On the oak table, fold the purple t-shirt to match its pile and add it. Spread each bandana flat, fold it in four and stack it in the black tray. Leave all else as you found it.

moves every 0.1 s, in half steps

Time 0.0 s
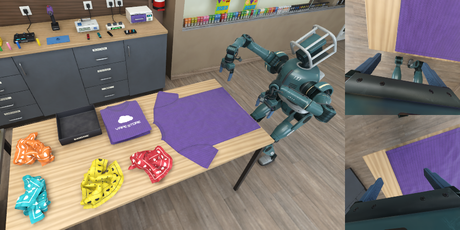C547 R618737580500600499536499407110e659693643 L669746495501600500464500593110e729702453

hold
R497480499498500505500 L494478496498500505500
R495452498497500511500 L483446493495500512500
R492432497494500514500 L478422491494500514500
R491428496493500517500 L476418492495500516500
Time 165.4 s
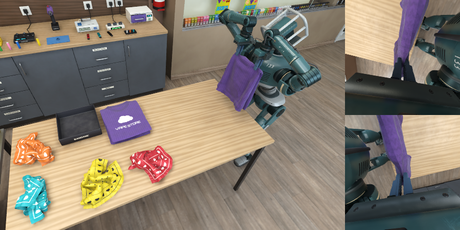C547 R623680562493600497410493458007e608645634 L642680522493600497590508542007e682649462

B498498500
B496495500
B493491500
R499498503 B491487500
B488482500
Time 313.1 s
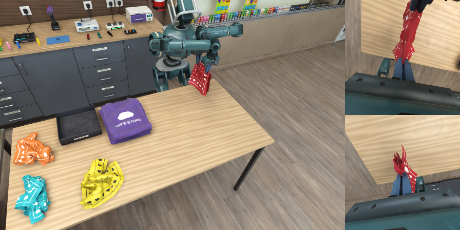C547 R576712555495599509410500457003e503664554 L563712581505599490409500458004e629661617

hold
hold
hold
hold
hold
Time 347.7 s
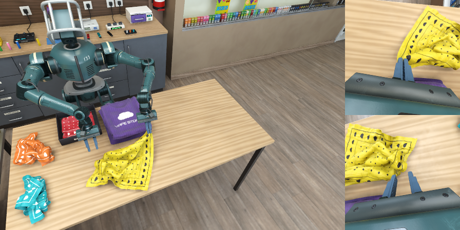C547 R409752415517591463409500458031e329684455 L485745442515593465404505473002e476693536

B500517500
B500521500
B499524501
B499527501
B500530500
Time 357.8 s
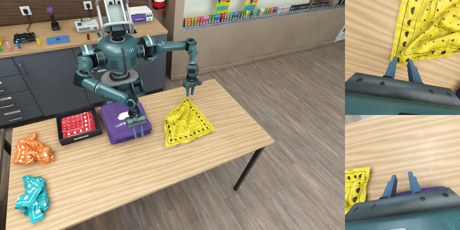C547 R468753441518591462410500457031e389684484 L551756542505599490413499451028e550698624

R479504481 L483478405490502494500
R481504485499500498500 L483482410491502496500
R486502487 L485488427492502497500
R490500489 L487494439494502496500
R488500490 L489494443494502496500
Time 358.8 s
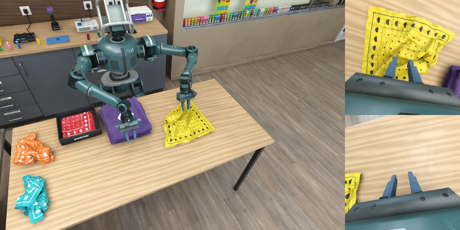C547 R459754432518590461410500457031e382686482 L541752498512596475411499455028e549694587

R479502481 L470502412488500495500
R479502481497500499497 L469502414488500495500
R480504483 L470502419490502494500
R481504485 L471504423491502496500
R481502485 L471506425491502496500
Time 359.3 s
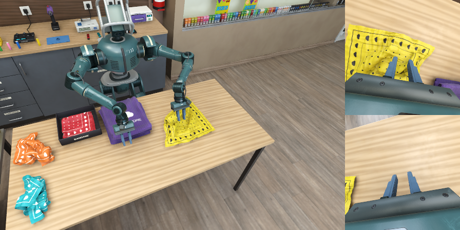C547 R453755427519589460409500457028e377687481 L533753475516593466410500456028e541695568

R483502484 L471508431491502496500e465504446
R484502486 L472508436491502496500e465504450
R486502487499500498500 L475510443492500497500e465506455
R487502489 L475512448492500497500
R489504492 L483506462
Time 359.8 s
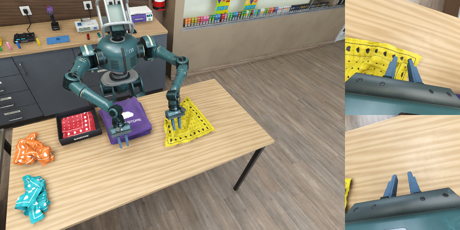C547 R450756424519589459409500458028e374688481 L526756459519590460410500457028e531697555

R495498496 L491500482
hold
hold
hold
B500501500
B500504500
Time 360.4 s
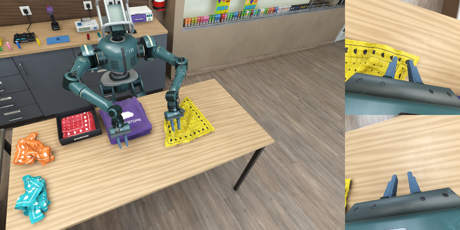C547 R449756423520589459409500458028e374688481 L525756458519589459410500457028e530698553

B500508500
B500513500
B501517500
B501521500
B501525500
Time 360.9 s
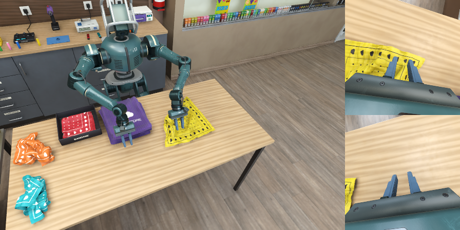C547 R456756426520589459409500457028e381688484 L532756461519589459410500457028e537698556

B501528500
B501530499
B500533499
B500535500
B501536500
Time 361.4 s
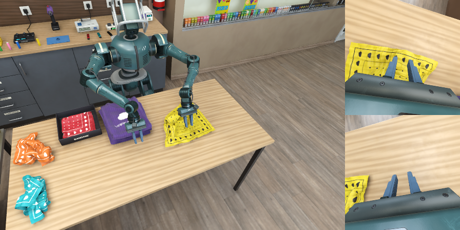C547 R472756434519589459409500458028e397688491 L548756468519589459410500457028e552698563

B501537500
B501537500
B501537500
B501537499
B501536499
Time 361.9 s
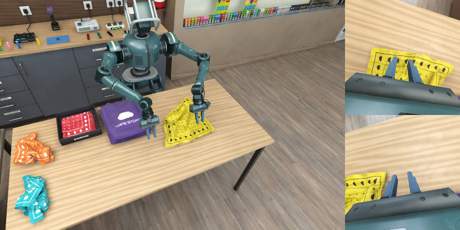C547 R490756442519589459409500458028e415688499 L566756476519589459409500457028e571698571

B501533500
B501531500
B501529500
B501526500
B501522500
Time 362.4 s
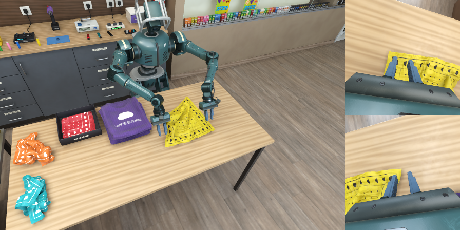C547 R506756448519589459409500458028e431688506 L582756483519589459409500458028e586698577

B500518500
B500514500
B500510500
B500506500
hold
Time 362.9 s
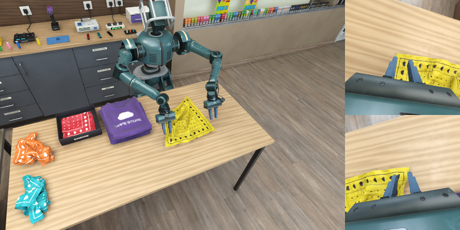C547 R512756451519589459409500458028e437688509 L588756485519589459409500458028e593698580

hold
R503512496500504500500 L501512497
R508524494501508497500 L504526494
R512532492501508497500 L506536490
R511536490501510497500 L503538489
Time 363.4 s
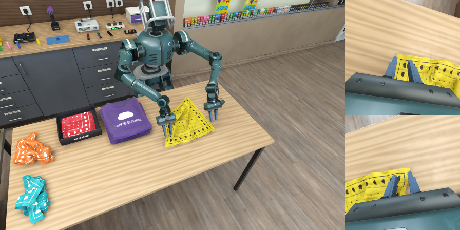C547 R513760450519589459408502462028e440690509 L589760484519589459409500458028e592700579

R507540492501512497500 L504540491
R508542494501512497500 L504544491
R506542495499512498500 L502544495
R504544498499510498500 L501544497
R500542500 L502544499
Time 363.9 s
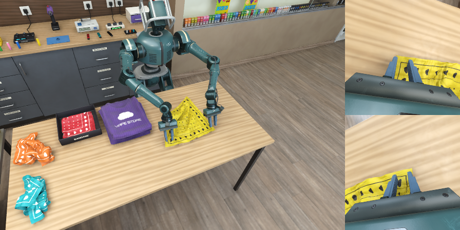C547 R515772449516589457404504472028e445697509 L590772482519589459409500458028e589707577

R500538500500502500500 L499540498
R500534500 L500536500
R499528498 L500528500e495508498
R500518500 L501516502
L500504500
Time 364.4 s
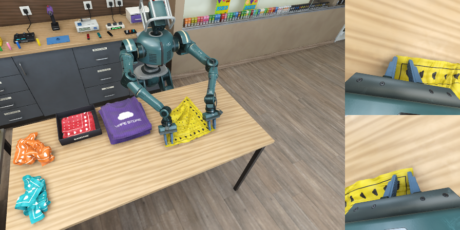C547 R515779448515589457404504473028e447702509 L590780482519589459409500458028e587711576

L500506500500500500500
hold
R500504500502500499496 L500506500500500500495
hold
hold
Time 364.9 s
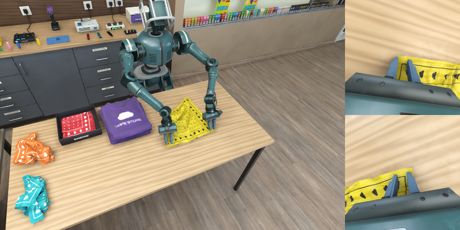C547 R515779448516589457404504473024e447702509 L590780482520589458409500458024e587711576

hold
R500504500500500500496 L498506501501500502496
hold
hold
hold
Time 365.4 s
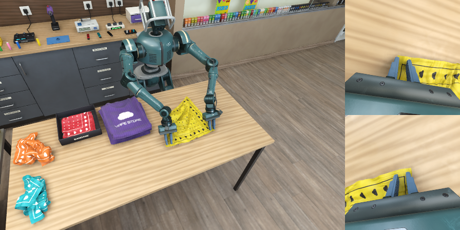C547 R515779448516589457404504473020e447702509 L590780482519589458409500458020e587711576

R500504500502500499495 L500506500500500500496
hold
hold
L501506502503500501500
R500504500501500502497 L501506502503500501495
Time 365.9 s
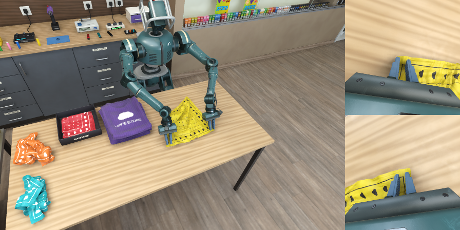C547 R515779448516589457404504473012e447702509 L590780482520589459409500458012e587711576

L500506500
hold
hold
R503504501500500500497 L498506501500500500497
R503504501500500500497
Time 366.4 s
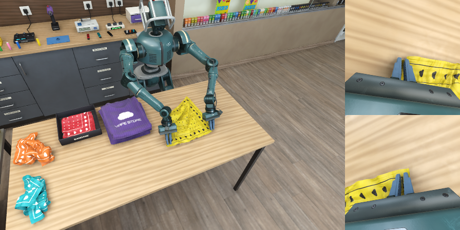C547 R515779448515589457404503473009e447702509 L590780482520589458410500457008e587711576

L500506500
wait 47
R500504500502500499497 L500506500501500502497
hold
hold
R503504501500500500506 L501506502502500499507
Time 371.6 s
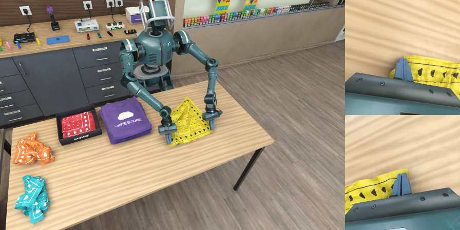C547 R515779448515589457404504473001e447702509 L590780482519589458410500457000e587711576

hold
hold
R500504500502500499497
L500506500500500500495
hold
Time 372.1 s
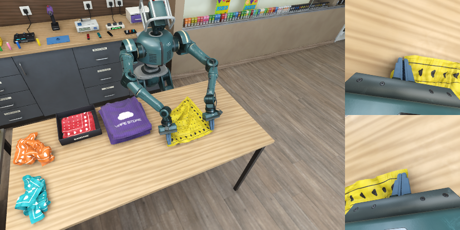C547 R515779448516589457404504473000e447702509 L590780482520589458410500457000e587711576

hold
hold
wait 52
R500490500 L501492502
R500480500501498502510 L501482502503500501510
R500478500 L502480499
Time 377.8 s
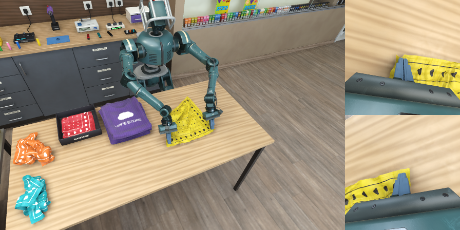C547 R515777448516589458404504473002e447701509 L590778482519589459409500457005e588710577

R498488501500500500521 L500488500500500500521
R500496500 L500494500
R500496500500500500516 L500496500500500500513
R500494500 L500494500
R500494500500500500512 L500494500500500500512
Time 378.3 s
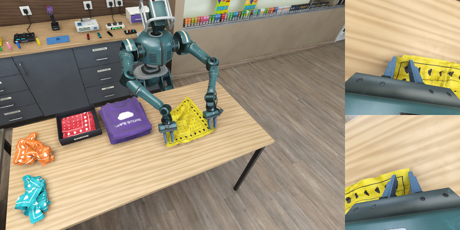C547 R515775448516589458404504473036e446700509 L590776482519589459410500457036e588709577

R500496500 L500496500
R500496500 L500498500
L500498500
hold
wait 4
L501502502
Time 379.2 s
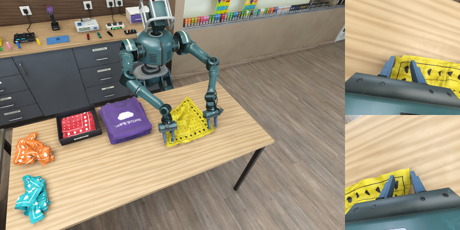C547 R515774448516589458404504473042e446699509 L590775482519589459410500457042e588708577

hold
hold
hold
R509504500503500501500 L498504496503500501500
R517508502506500504503 L497510495506500504503
R513516504508500503500 L495516496506500504500
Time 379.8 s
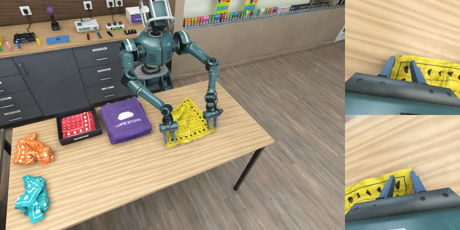C547 R517775449515590460404504473044e449701510 L590776482518590461409500458043e587709576

R505520502 L499518498505500502500
R500520500 L500518500
R503518501500500500500 L500520500
R501514502501500502497
R500506500500500500509
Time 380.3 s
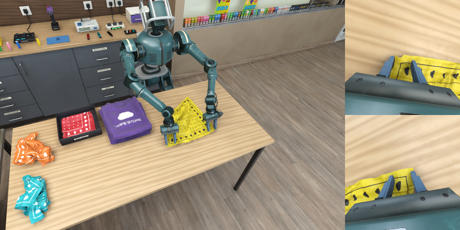C547 R518780449514591462404503473043e451704510 L589780482517591463410500457045e584712574

L500506500
hold
hold
hold
R499506498502500499496 L500506500500500500495
hold
